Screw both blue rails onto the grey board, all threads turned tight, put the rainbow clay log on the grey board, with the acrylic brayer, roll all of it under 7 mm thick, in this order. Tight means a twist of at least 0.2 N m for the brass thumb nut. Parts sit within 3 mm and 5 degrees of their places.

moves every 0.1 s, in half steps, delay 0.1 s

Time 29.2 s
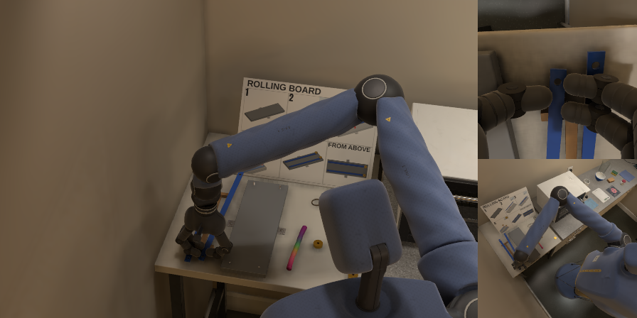C538 R478870617495600508405493531009t500484659i515515660m485515660e582739613

hold
hold
hold
R499500497501498498500
R501502496501494498500
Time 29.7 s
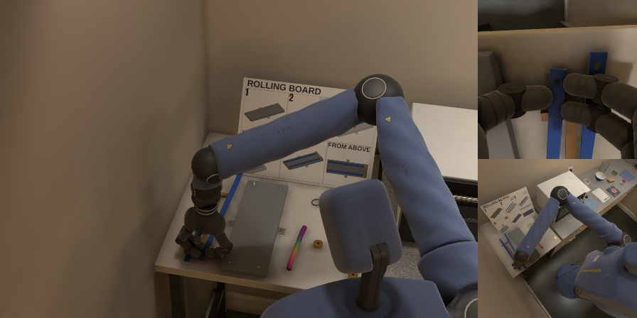C538 R478870617495600508405493531009t500484659i515515660m485515660e582739613

R501502496501490498500
R503500497500488500500
R501500498500490500500
R501500498498492499500
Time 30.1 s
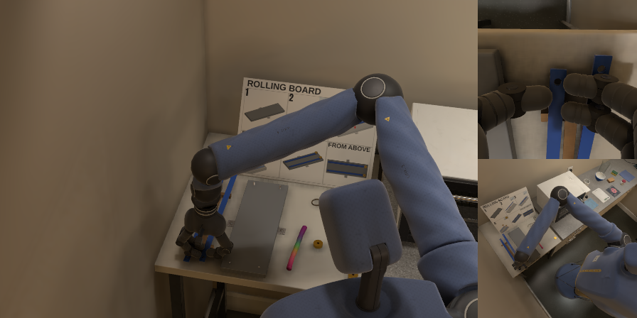C538 R479870617495600508403493524009t500484659i515515660m485515660e582739613

R500498500496494501500
R500496500493498502500
R500496500490500503500
R500496500490500503500e512508507
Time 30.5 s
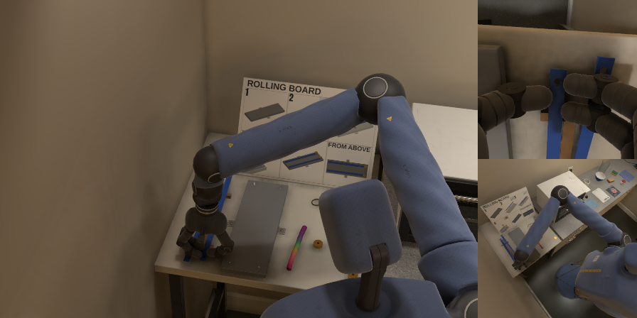C538 R479870617494600504403493521009t500484659i515515660m485515660e584740614

R501496498491500501500
R499498497493500502500t500503498i500497499m500497499
R499498497t500501499i500499499m500499499
Rt500499500i500501500m500501500
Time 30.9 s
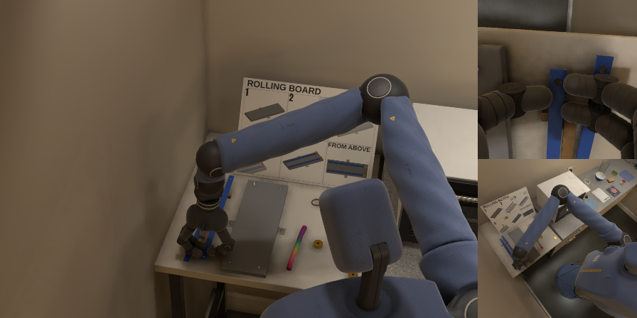C538 R479869617493600498403493522009t500484659i515515660m485515660e586740615

Rt500498500i500502500m500502500
Rt500496500i500504500m500504500
Rt500494500i500506500m500506500
hold
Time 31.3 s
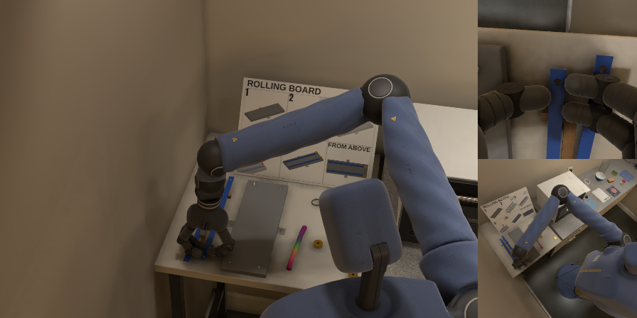C538 R479869617493600498403493522014t500481659i515518660m485517660e586740615

hold
hold
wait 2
R498496499
R498492499
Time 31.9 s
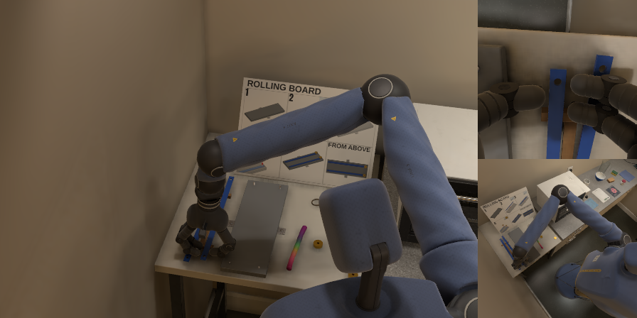C538 R479869617493600498403493522022t500477659i515521660m485521660e586740615

R499478497
R498462499
R501452509501500498500
R504454523
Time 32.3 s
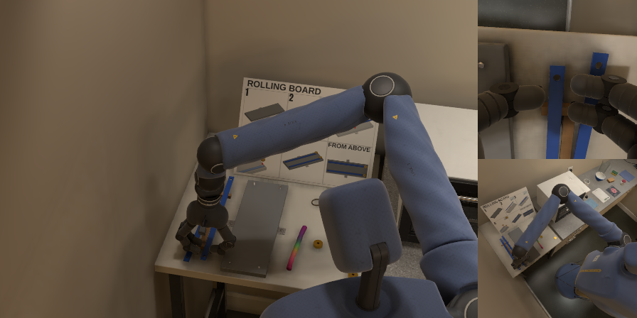C538 R479864618493600498403493522022t500477659i515521660m485521660e587737614

R511468553501500496500e498482493
R517484581500500494500e491492495
R519494599502500494500e487496495
R521498601502500494500
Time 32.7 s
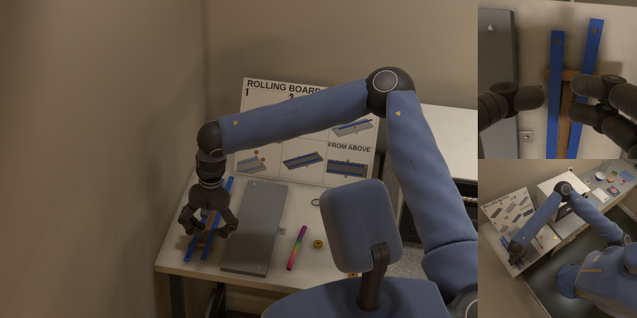C538 R482859631496600499402496522022t500477659i515521660m485521660e587734612

R519496592502500494500
R518496583502500494500
R515496565504500495500
R508496543503500497500
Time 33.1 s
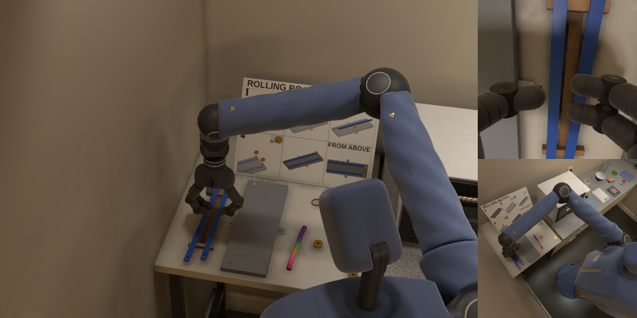C538 R486859650499600499402500522022t500477659i515521660m485521660e583735612

R503498520
hold
hold
hold
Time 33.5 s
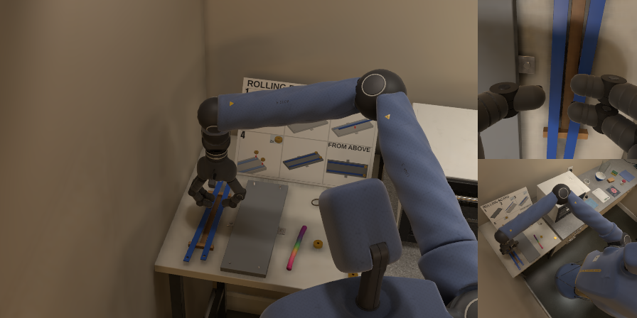C538 R487859654500600500402500521022t500477659i515521660m485521660e583735612

R499510497t500502500m500499500e489508500
R499524497t500504499i500498499m500498499
R499532497t500502500i500499500m500499500
R503532499t500502499m500498499
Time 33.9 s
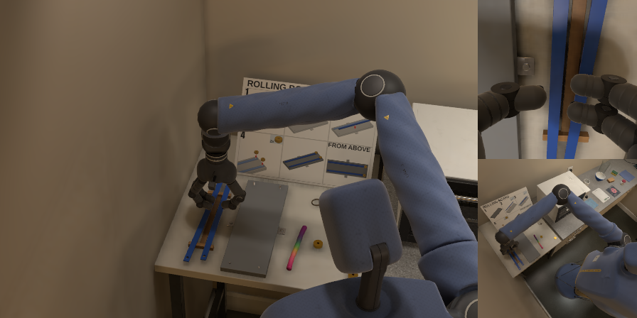C538 R487861654500600500402500521020t500479658i515521660m485521660e582736612

R501528498t500503499i500498500m500497499
R501522498t500504498i500497499
R499516497t500500501i500498501m500499501
R499514497t500499501i500499500m500500501
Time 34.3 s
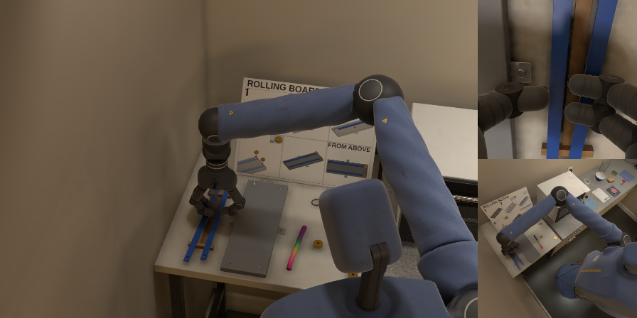C538 R487868655500600500402500522013t500483657i515519659m485518659e582741614

Rt500497502i500501501m500501501
Rt500499501i500499500m500500501
Rm500500501
R499500497t500505500i500495500m500495500
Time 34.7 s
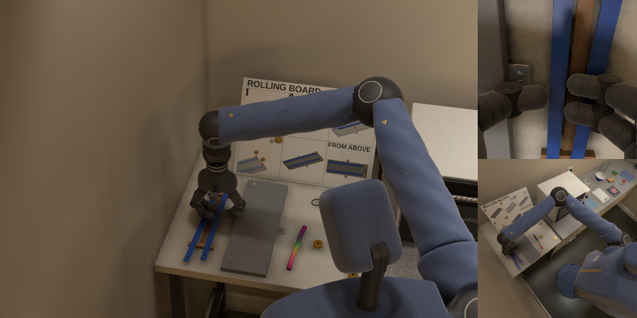C538 R487869654500600500402500522015t500480659i515518660m485518660e582741614

Rm500495500
Rt500505500i500495500m500495500
Rt500499499i500500501m500500501
Rt500501498i500499499m500499499
Rt500503497i500497498m500497498
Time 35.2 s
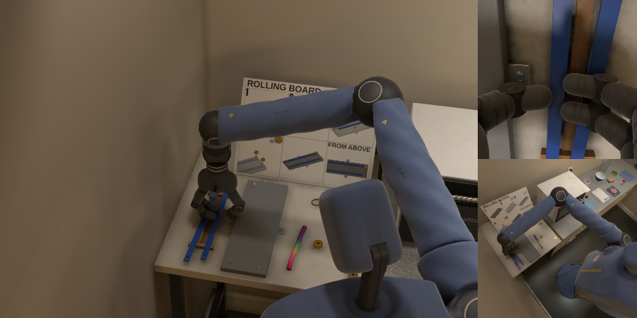C538 R487869654500600500402500521009t500483659i515514660m485514660e582741614

Ri500498499m500498499
Rm500497499
Rt500504498i500497498
Rt500505498
Ri500496498m500496498
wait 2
R499498497
R499496497
hold
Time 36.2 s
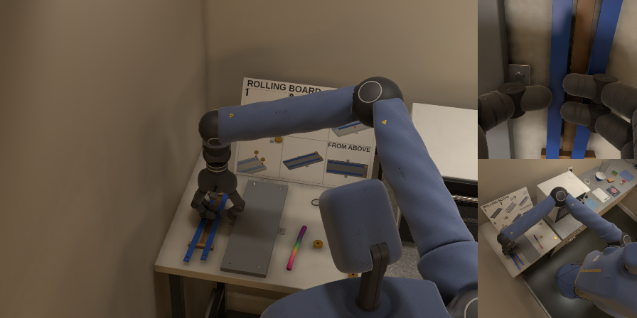C538 R487869654500600500402500522009t500483659i515514660m485514660e582742614

R499494497
hold
R498492499
R498490499
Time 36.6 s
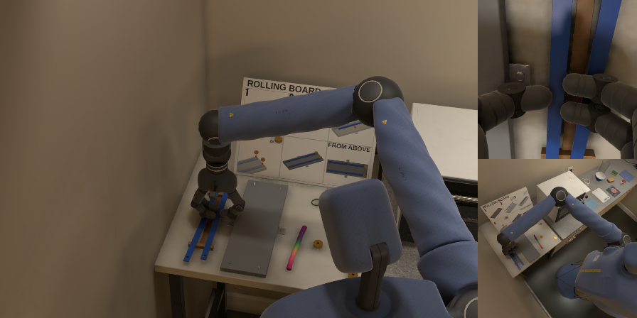C538 R487869654500600500402500521009t500483659i515514660m485514660e582741614

R499484497
R499478497
R503472499e496484494
R515470499
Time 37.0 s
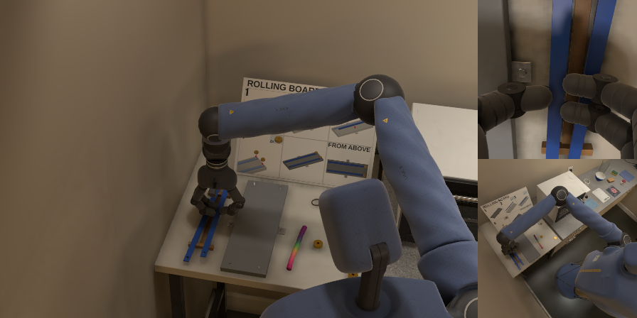C538 R487865655500600500402500522009t500483659i515514660m485514660e582738613

R531470496
R562482488
R588492481
R602500471e595484507
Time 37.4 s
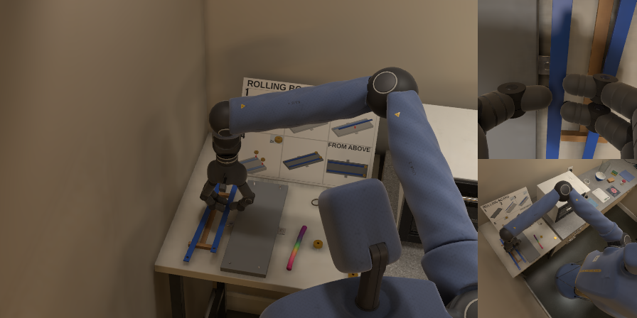C538 R500861653500600501402500522009t500483659i515514660m485514660e595734614

R599500462
R594500458
R584502463
R559510473e551500501
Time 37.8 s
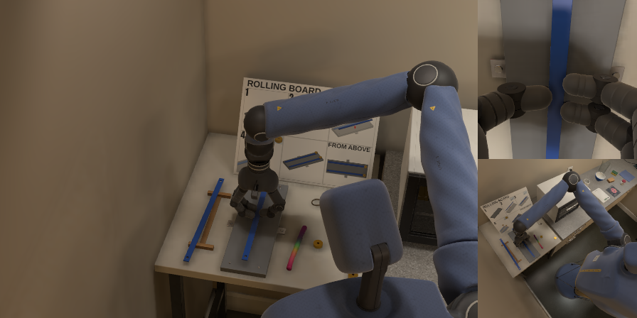C538 R518862646500600501402499521009t500483659i515514660m485514660e611731614

R533514485
R514510492499500497500
hold
hold
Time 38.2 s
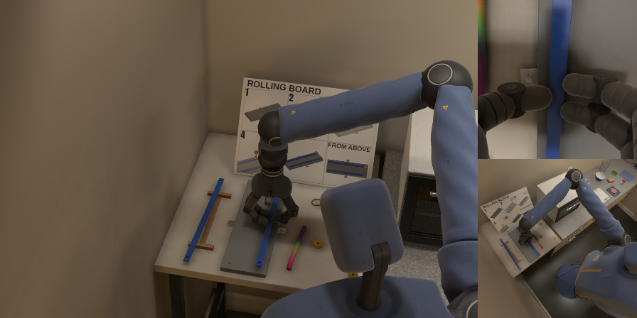C538 R524864643500600500402500522009t500483659i515514660m485514660e619731614

hold
hold
R497502497
R497506497
R497508497
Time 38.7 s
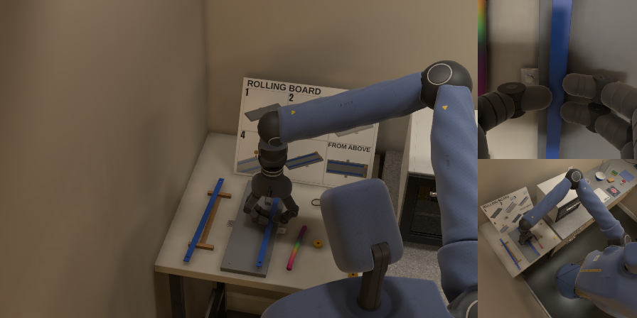C538 R524865643500600500402500522009t500483659i515514660m485514660e619731614

R498508499
R499508497
R499506497
R497506497
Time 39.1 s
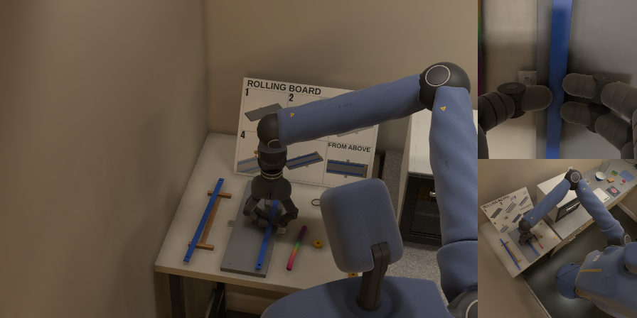C538 R524867643501600500402500522009t500483659i515514660m485514660e619733615

R496506499
R499504497
hold
hold
